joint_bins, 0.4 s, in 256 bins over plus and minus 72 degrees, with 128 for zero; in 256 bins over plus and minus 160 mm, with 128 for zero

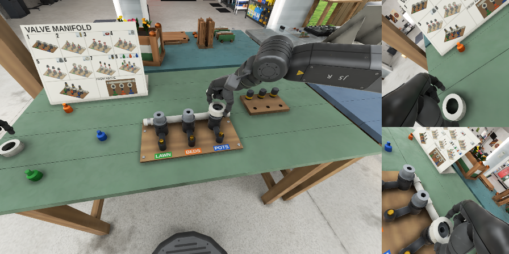R joints 124 48 -112 109 -91 50 -150, 516 -142 105, -1 0 -100, 83 56 0, 34, tips 15 14 124, 15 81 125, 6 45 62, -10 43 56, -22 42 51. L joints 89 90 -81 91 84 -55 9, 478 559 44, 0 0 -100, -99 -10 0, 49, tips 15 -3 124, 15 -90 125, 7 -43 74, -10 -40 66, -22 -39 60. Torso joints 208. Base. Head -6 41. Camera 139 -7 441, 66 -8 -75, -10 -100 1

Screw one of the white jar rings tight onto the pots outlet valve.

126 128 126 129 122 126 133 50 128 128 128 128 128 128 128 128 128 128 128 128 128 128 128 128 128 128 128 128 127 128 130 128 128 128 128 128 128 128 128 128 128 128 128 128 128 128 127 128 128 128 128 128
